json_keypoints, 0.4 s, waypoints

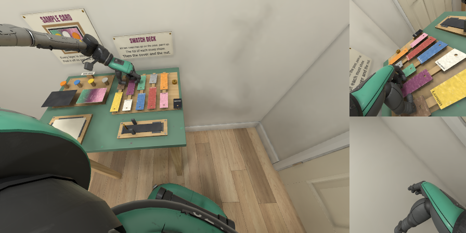R 502 -130 1255, 63 78 -4, 78 -62 11, 96, tips 15 -12 123, 21 106 124, 4 106 125, -13 107 122, -28 104 102. L 513 454 817, 0 0 -100, -43 90 0, 24, tips 17 -20 106, 16 -74 108, 6 -44 74, -10 -40 66, -22 -39 59. Base. Head 23 47. Camera 144 31 1244, 50 27 -82, 38 -92 -7
{"right": {"points": [426.8, -222.8, 1260.2, 457.2, -93.6, 1249.0, 547.2, -165.7, 1261.6], "thumb": [14.9, -12.0, 123.1], "index": [21.1, 105.7, 124.2], "middle": [3.9, 106.4, 125.3], "ring": [-12.6, 106.7, 121.6], "little": [-28.1, 104.4, 102.2]}, "left": {"points": [512.9, 453.9, 937.2, 503.9, 473.3, 817.2, 522.5, 433.9, 817.3], "thumb": [16.6, -20.1, 106.0], "index": [16.4, -73.6, 107.6], "middle": [5.9, -43.6, 74.3], "ring": [-10.1, -40.1, 66.4], "little": [-21.7, -39.0, 59.4]}, "base": [0.0, 0.0, 0.000], "head": [0.396, 0.814]}

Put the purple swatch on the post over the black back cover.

{"right": {"points": [426.4, -222.5, 1260.4, 456.8, -93.2, 1249.2, 546.8, -165.3, 1262.0], "index": [21.1, 105.6, 124.2]}, "left": {"points": [513.7, 452.1, 929.4, 506.4, 468.6, 809.3, 522.3, 434.7, 809.5], "thumb": [16.6, -24.1, 106.0], "index": [16.4, -68.6, 107.6], "middle": [5.9, -43.5, 73.6], "ring": [-10.1, -40.3, 66.8], "little": [-21.5, -39.0, 59.2]}, "base": [-0.1, -0.1, 0.000]}
